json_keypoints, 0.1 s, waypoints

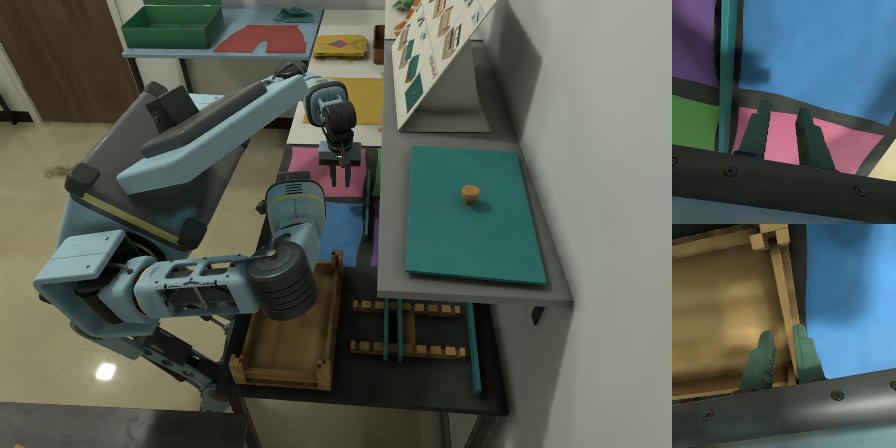R 354 34 79, 0 -1 -100, -10 100 -1, 20. L 416 294 99, 0 1 -100, -100 -5 0, 26. Base. Camera 563 -700 910, -12 71 -70, 99 14 -3
{"right": {"points": [354.1, 34.2, 198.7, 355.6, 13.7, 78.8, 351.7, 53.3, 78.6]}, "left": {"points": [416.0, 292.4, 218.8, 392.9, 292.5, 98.8, 438.7, 294.7, 98.8]}, "base": [0.0, 0.0, 0.000]}

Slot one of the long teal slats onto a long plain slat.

{"right": {"points": [371.3, 14.7, 220.8, 379.5, -6.6, 101.3, 367.5, 31.4, 100.4]}, "left": {"points": [415.3, 291.7, 218.8, 393.0, 292.3, 98.7, 438.8, 294.6, 99.0]}, "base": [-0.3, 0.0, 0.000]}
